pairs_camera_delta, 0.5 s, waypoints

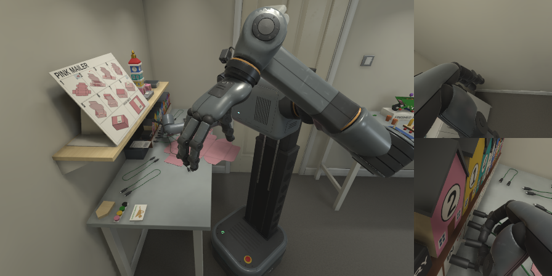R -322 -18 1437, -38 78 50, 9 -51 86, 0, tips 16 33 108, 24 53 109, 6 45 63, -14 43 56. L 4 15 407, 0 86 51, 79 -31 53, 96, tips 17 13 122, 29 -106 123, 6 -107 125, -18 -107 121. Base. Camera 743, 0 -86 -51

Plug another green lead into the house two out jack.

R: position x=-3 y=+0 z=+0 rotation rx=+0.0 ry=+0.0 rz=+0.0 thumb thumb_x=+2 thumb_y=+9 thumb_z=-4 index index_x=-1 index_y=-8 index_z=-5 middle middle_x=+0 middle_y=+0 middle_z=+0 ring ring_x=+0 ring_y=+0 ring_z=+0 | L: position x=+0 y=+0 z=+0 rotation rx=+0.0 ry=+0.1 rz=-0.1 | base forward=+0 left=+0 turn_left=+0.0
